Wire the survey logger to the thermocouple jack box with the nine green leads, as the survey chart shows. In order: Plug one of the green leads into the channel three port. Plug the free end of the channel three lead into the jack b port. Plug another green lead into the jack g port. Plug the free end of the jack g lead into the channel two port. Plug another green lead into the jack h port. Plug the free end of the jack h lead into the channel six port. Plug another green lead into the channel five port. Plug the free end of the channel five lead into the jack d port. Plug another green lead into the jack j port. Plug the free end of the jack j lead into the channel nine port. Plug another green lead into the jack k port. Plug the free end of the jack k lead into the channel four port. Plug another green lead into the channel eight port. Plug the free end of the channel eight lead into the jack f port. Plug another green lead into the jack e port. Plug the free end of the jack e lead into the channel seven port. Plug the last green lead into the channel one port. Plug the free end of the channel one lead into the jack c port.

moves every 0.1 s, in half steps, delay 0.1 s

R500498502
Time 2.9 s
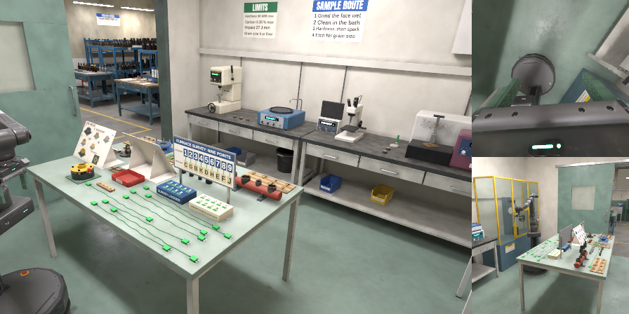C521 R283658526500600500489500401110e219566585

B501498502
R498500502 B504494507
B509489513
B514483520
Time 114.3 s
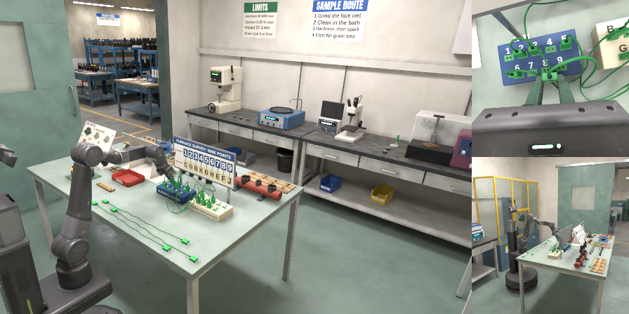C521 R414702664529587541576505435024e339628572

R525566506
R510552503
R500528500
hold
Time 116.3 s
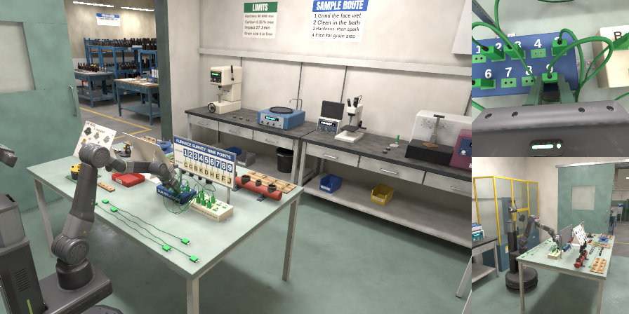C521 R420721665535582545580500439024e344632578

hold
R499498498500500500510
hold
hold
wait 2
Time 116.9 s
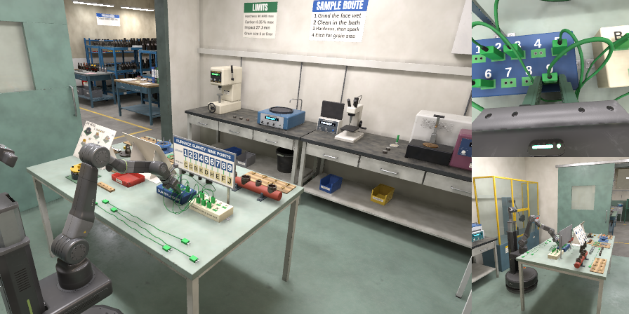C521 R420721666534582545580500439034e344632578

hold
R497482492
R490452483
R481418472499498498500
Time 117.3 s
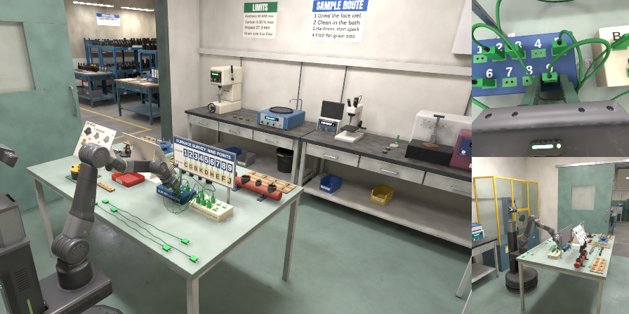C521 R420718665534583545580500439034e344631577

R475396464494496499500
R477390450486490498500
R485396434474480495500
R496412421464474495500
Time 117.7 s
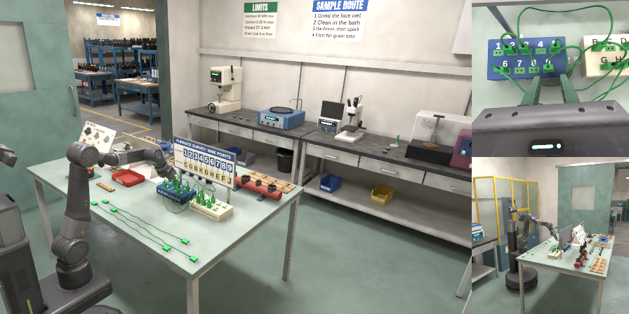C521 R415697656533585541583494444034e337626566

R505432414458470494500
R513454410455468494500
R521472404452466493500
R524484402452466493500
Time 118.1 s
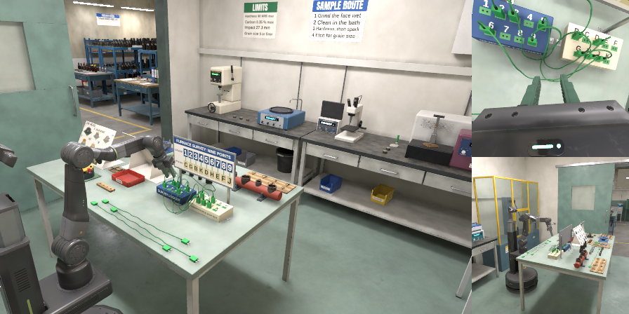C521 R417684637531593521592477469034e334624560

R528492401454466492500
R530498400454468492500
R530500400454468492500
R531502402454466492500
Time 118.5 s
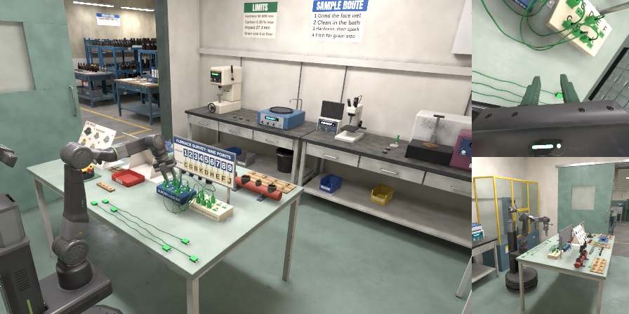C521 R423682617534594497594467502034e335624557

R531500402453466490500
R531502402453468490500
R531506402454468492500
R530516403454466492500
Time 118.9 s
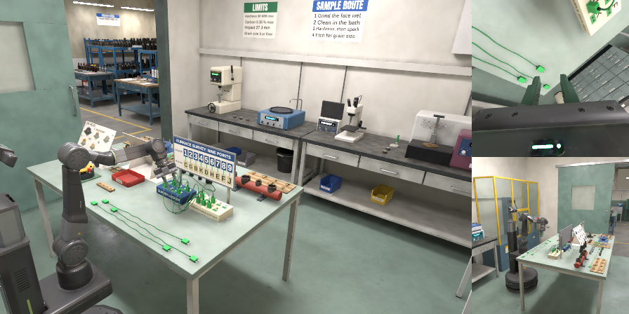C521 R430683596542587476588467535034e334623554

R529528408453466490500
R528546417453466490500
R524566429454466492500
R521586444455468494500
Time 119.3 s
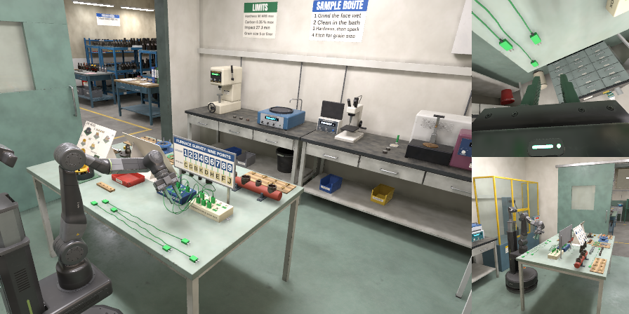C521 R436690577555574461573479565034e332623550

R516604461457470492500
R510612477465474494500
R506610488476482495500
R504596495488490497500
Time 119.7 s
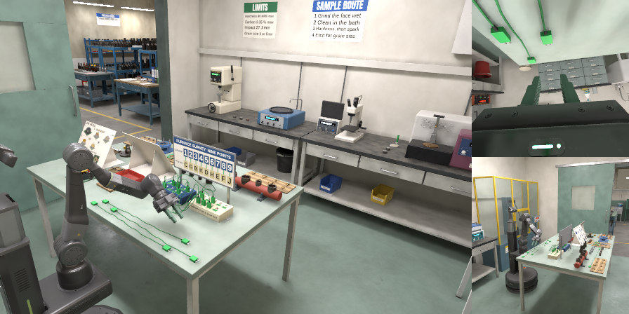C521 R439712570567559455558497581034e338624554

R500578497
R500550497
R499522498
hold
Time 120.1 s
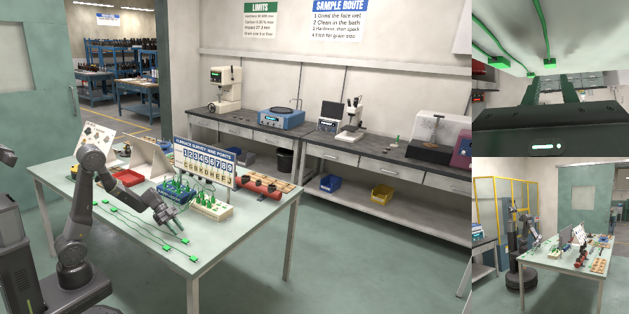C521 R440726569568557454556500583034e348627561

hold
hold
hold
R517518490
R534536479
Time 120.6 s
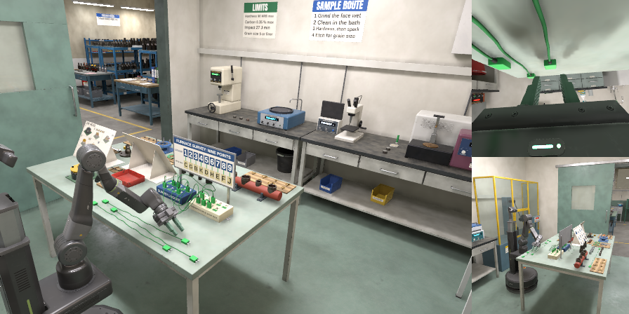C521 R440727569569557455556499583034e348627561

R535542476
R524532482
R513518490
hold
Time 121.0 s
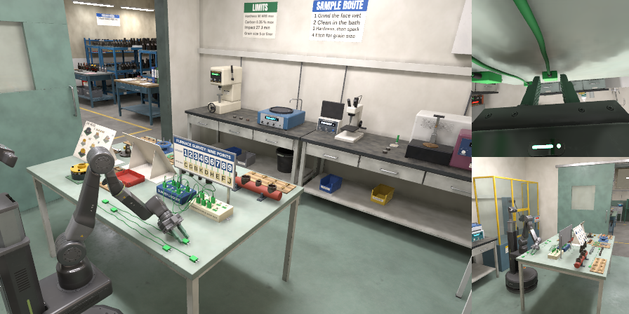C521 R446735565568557454556500583034e357631563

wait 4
R497498500
hold
hold
hold
R498498501500500500466
hold
hold
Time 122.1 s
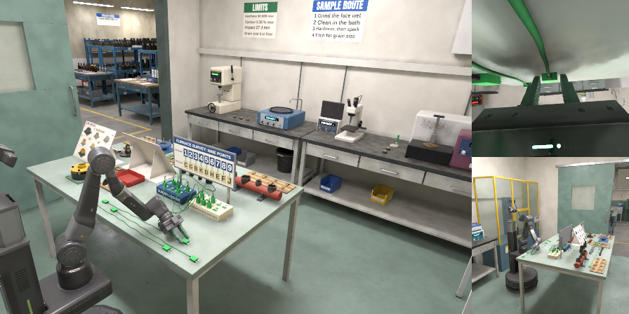C521 R447735565568557455556500583034e358631563

hold
hold
hold
R495482504
R491452512
